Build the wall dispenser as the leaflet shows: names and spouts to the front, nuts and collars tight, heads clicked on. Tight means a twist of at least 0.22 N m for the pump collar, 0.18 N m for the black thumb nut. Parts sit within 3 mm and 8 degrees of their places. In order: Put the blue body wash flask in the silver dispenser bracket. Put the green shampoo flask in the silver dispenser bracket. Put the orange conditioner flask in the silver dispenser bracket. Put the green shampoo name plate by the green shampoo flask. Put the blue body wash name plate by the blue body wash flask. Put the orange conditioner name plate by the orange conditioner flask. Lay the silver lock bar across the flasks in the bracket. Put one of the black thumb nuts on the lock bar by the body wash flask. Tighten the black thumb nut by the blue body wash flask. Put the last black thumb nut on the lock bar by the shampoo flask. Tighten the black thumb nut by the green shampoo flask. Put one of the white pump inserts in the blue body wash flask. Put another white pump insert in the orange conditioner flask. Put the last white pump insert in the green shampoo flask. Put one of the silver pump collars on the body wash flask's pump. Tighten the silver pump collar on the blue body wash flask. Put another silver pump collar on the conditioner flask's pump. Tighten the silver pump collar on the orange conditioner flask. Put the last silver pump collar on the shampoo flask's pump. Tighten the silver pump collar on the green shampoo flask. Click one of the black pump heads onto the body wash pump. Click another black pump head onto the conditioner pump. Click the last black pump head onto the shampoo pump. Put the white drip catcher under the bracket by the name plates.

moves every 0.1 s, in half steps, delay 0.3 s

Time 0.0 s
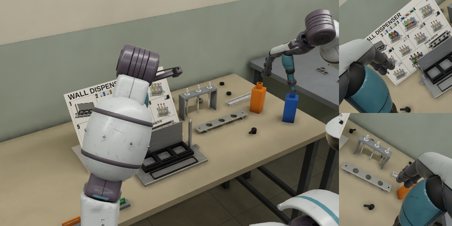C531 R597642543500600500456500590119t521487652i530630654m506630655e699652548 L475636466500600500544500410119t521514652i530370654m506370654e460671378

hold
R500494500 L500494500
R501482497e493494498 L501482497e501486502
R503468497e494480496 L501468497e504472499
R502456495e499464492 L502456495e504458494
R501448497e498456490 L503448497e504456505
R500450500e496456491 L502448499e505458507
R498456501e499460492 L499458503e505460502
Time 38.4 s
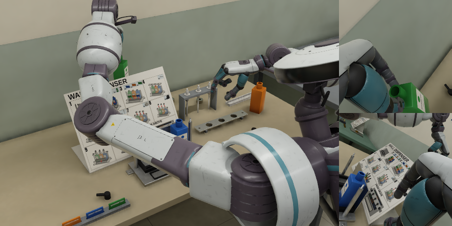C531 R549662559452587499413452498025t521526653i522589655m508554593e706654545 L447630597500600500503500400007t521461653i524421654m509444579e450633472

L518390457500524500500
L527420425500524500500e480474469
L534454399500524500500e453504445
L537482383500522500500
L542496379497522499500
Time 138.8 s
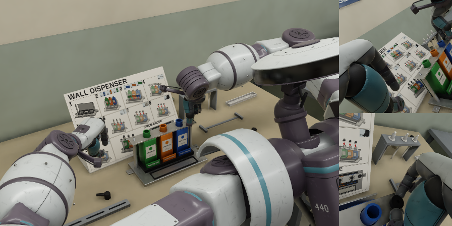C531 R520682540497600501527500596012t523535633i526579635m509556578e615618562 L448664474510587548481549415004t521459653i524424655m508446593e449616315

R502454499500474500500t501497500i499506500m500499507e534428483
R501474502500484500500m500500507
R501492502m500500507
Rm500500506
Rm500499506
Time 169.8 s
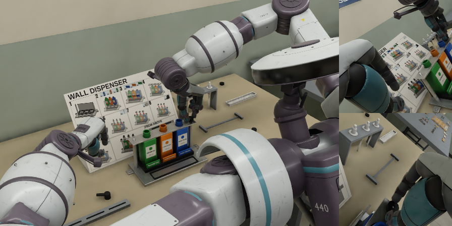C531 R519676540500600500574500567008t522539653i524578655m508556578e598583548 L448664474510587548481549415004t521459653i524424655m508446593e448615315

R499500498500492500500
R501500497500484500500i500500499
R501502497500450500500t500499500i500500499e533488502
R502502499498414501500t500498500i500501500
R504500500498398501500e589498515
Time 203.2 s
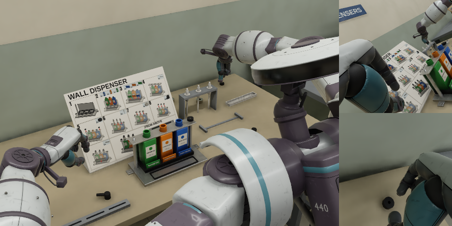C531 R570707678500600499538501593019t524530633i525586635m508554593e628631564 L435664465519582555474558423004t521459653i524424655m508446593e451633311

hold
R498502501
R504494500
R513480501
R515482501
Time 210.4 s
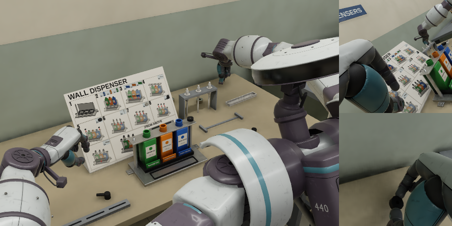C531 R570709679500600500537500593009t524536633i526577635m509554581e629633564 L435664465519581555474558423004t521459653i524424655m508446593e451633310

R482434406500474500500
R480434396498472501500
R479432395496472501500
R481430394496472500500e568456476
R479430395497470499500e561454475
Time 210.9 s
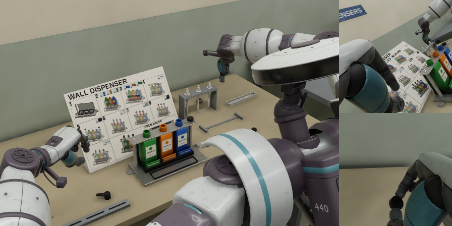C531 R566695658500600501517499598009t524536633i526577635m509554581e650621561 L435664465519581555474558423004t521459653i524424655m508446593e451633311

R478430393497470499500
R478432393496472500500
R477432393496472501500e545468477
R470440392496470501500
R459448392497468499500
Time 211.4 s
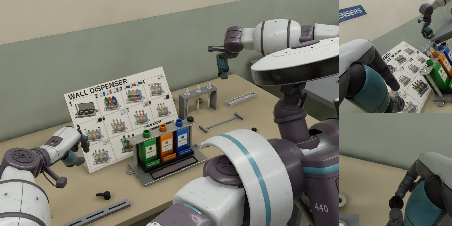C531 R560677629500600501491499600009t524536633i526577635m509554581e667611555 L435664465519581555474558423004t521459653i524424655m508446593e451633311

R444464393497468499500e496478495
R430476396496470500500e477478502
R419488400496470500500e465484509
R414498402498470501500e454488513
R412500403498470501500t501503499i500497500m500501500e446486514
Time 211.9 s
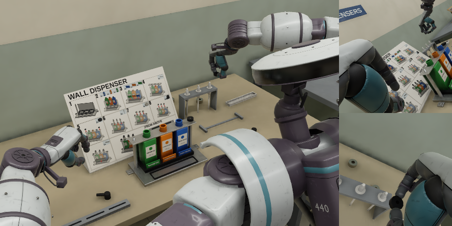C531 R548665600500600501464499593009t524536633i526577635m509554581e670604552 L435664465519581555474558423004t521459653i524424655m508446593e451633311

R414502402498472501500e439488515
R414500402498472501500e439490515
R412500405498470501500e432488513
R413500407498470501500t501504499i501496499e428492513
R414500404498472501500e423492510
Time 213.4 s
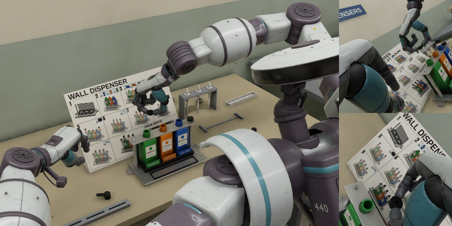C531 R478665522501600500407501537010t524536633i526577636m509555581e607597556 L435664465519582555474558423004t521459653i524424655m508446593e451633311

R485554482498488501500
R497546497
R501524502i500497499
R503508501499500503500t500502499i500498499m500500501
Rm500499502
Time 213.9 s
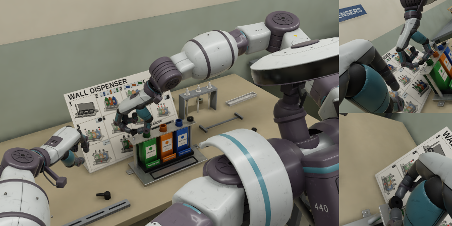C531 R469676512501600500403501523010t524536633i526577636m509555581e595605555 L435664465519581555474558423004t521459653i524424655m508446593e451633311

R500500500m500499503
R498500501
R497504503503500501500e499492498
R498506505503500503500
R498506505503500503500
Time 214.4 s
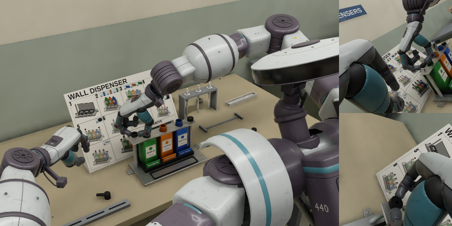C531 R469677512500600499403500523009t524536633i526577636m509554584e596606556 L435664465519581555474558423004t521459653i524424655m508446593e451633311

R497510508
R496510506501500502500
R498512501
R502512499
R500510500
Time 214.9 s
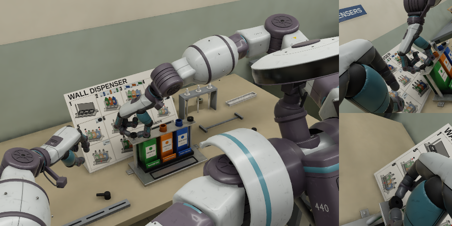C531 R468679513498600501403498522009t524536633i526577636m509554584e596606556 L435664465519581555474558423004t521459653i524424655m508446593e451633311

R500506500
hold
hold
R502500499500540500500e478526500
R506502500500578500500i501497498
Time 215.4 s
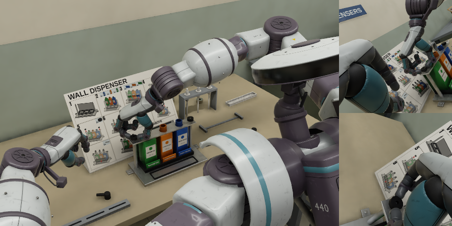C531 R468681513498600501403497522009t524536633i526577635m509554584e596608556 L435664465519581555474558423004t521459653i524424655m508446593e451633311

R506504498501598502500t501503499i501496498m500500499
R505502492502606499500t501504499i501496498m500501497e403478458
R507502489504612499500t501505499i500495498e384476443
R505502490503612497500m500501497e382486438
R502500489503612497500t501505499i501494498m500501497e389506439
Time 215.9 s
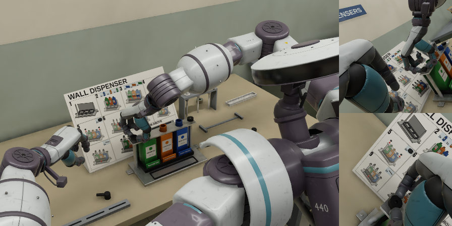C531 R469682513498600501437498578009t524536633i527576635m509555583e583610552 L435664465519581555474558423004t521459653i524424655m508446593e451633311

R502500489502612495500t501506498i501493497e396524441
R500500489502584495500e425524456
R500500494503538497500
R500500496503510497500
R501500497
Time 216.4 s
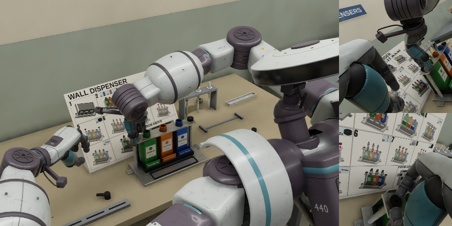C531 R470682511500600501529499596008t524538633i526577635m509556579e558612539 L435664465519581555474558423004t521459653i524424655m508446593e451633311

Rt501505499
R499500498500498500500t500502499i500497499
R499500498500496500500t499500500i500499500
R500502500500494500500t500499500i500501500
R500502500500492500500t500499500
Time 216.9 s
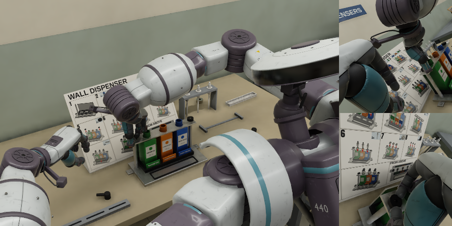C531 R470682511501600502533497594008t524538633i526577635m509556579e557612538 L435664465519581555474558423004t521459653i524424655m508446593e451633311

R498486501500486500500t500499500i500501500
R499464503502476499500t500498500i500501500
R501450502500472500500t500495500i499505499m500500501
R503446501500470500500t500495500i499507499m500499506e529460508
R501460502500478500500i499506500m500498509e524468506
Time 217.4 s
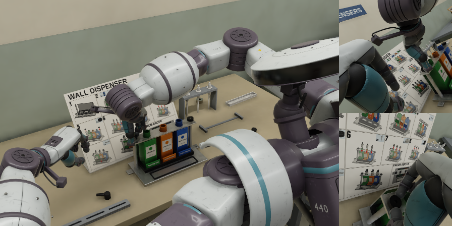C531 R470678511501600503521497598011t524536633i526579635m509556579e559610539 L435664465519581555474558423004t521459653i524424655m508446593e451633311

R501482502500490500500m500498509
Rm500500507
R498500501m500500505
hold
hold
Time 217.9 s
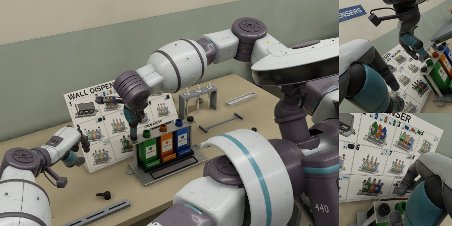C531 R470670511501600503505497600018t524531633i525586635m509554590e564604540 L435664465519581555474558423004t521459653i524424655m508446593e451633311

Rt500499501i500500501
Rt501496506i499505508
Rt500484516i497519517
Rt499469519i496534517
Rt501466513i498534508
Rt499473503i500519501
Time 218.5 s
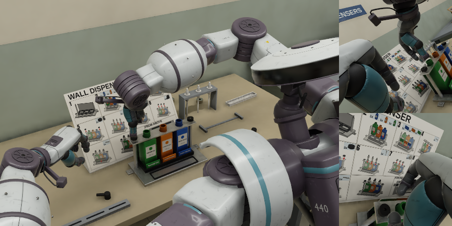C531 R470670512501600503505497600028t525525640i524594645m509554592e564604540 L435664465519581555474558423004t521459653i524424655m508446593e451633311

Rt498487499i501509499
Rt497493498
hold
R498500501500492500500t499506501i500499501
R494500500498464501500t499510501i499496501e528484513
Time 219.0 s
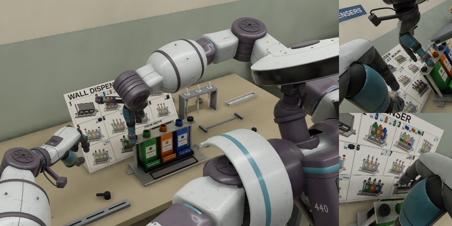C531 R470670512501600503505497600083t522488652i522629653m509554592e564604540 L435664465519581555474558423004t521459653i524424655m508446593e451633311

R492500501498434501500t500513501i500493501e555478526
R495498504498422501500t500511500i500491501e573492539
R500498504496418501500t500511500i500490500e581508544
R499498503497418503500t500511500i500490500
R497498503497418503500t500511500i500490500e583526543
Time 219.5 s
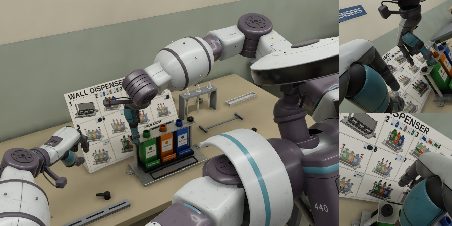C531 R469671511501600502459498591064t522502653i522619655m509554592e573601545 L435664465519581555474558423004t521459653i524424655m508446593e451633311

R497498503496418501500t500511500i500490500
R499498503496420501500t500511500i500489500
R499500503496420501500t500510500i500489500e558544529
R497500503496422501500t500509500i500489500
R496498501496426501500t500508500i500489500
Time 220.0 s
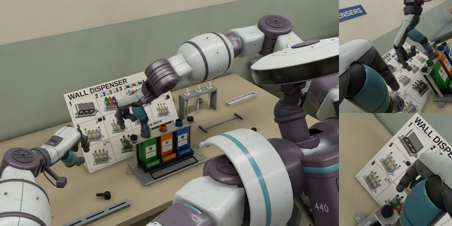C531 R468670511500600501410500544041t521517653i522604655m509554592e592608555 L435664465519581555474558423004t521459653i524424655m508446593e451633310

R497500499496428501500t500508500i501489500
R497498499498428501500t500508500i501489500
R498500501497428499500t500501500i500497500
R499502498497438499500t500498500
R499510498497456499500t500501500i500498500
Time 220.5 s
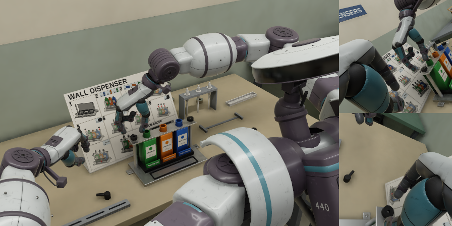C531 R467670511500600501403500477019t521530653i523586655m509554592e597620559 L435664465519581555474558423004t521459653i524424655m508446593e451632311

R497516499497470499500t500501500i500498500e487530499
R497516499498476501500t501508498i501492498m500500498
R500516500500478500500t500502500i500498500m500500501
R500516500500478500500t500503500i500498500m500500501
R500516500499480498500t500507499i501494499m500500498
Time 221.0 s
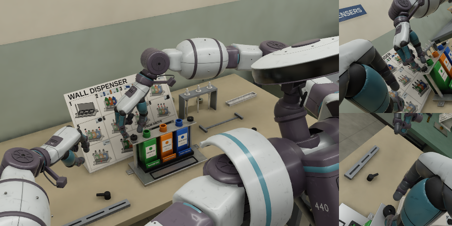C531 R467673511499600500419500441016t522532653i523583654m509554592e593631559 L435664465519581555474558423004t521459653i524424655m508446593e451633311

Rt500500501i500501500m500501500
hold
R499500498i499505501m500500502
Rt500499500i500502501
R500500500500502500500t500501499i500499500
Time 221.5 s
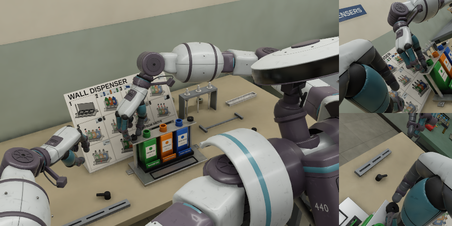C531 R467676511500600500428500431014t522534654i523582654m509555592e590635558 L435664465519581555474558423004t521459653i524424655m508446593e451633311

R498502501500506500500i500495500
R497502503500520500500i500495500
R499502503500546500500t500501500i501496500e529466508
R501502502501566502500t499500500i501495500
R502500499501570502500t500499500i501495500e534430504
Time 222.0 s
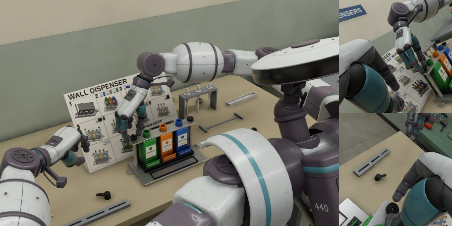C531 R467676511500600500423500436013t522533653i523579655m509554593e591634558 L435664465519581555474558423004t521459653i524424655m508446593e451633311

R504498499501570502500t500501500i499500500e519440499
R504498500501570502500t501506499i500496498m500500499e506484500
R503500503501574502500t501510498i501491497m500499496e494514500
R502500506501576502500t501512497i502488496
R503500503502578499500t501510498m500500496
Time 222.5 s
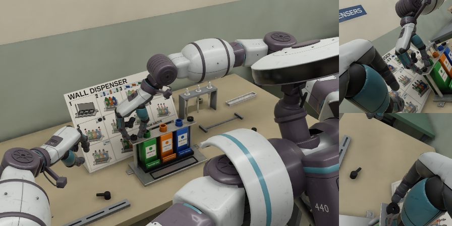C531 R467676511500600499400500493011t521534653i523577655m509554593e597622559 L435664465519581555474558423004t521459653i524424655m508446593e451633311

R504498500504586499500m500500496e447460478
R506500498502594499500m500500496
R506500498502600499500m500500496e416466464
R506502498503602497500m500500496
R504502494502604495500e399456442
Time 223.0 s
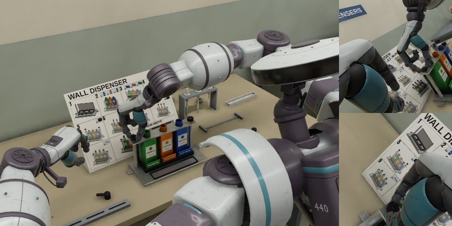C531 R468676512499600498431501572008t522537653i524577655m509554586e587618556 L435664465519581555474558423004t521459653i524424655m508446593e451633311

R503502492502604495500m500500496e401434431
R504500494502604495500e409458434
R504500494502604495500
R502502493500604494500m500502498e424504446
R499502492500602494500
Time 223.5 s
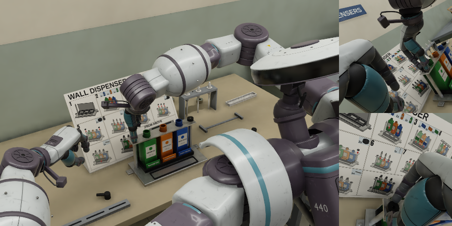C531 R469676512498600499511501599008t522537653i524577655m509554580e563608542 L435664465519581555474558423004t521459653i524424655m508446593e451633311

R499500492500572496500
R500500494500530496500
hold
R500502496499500498500
hold
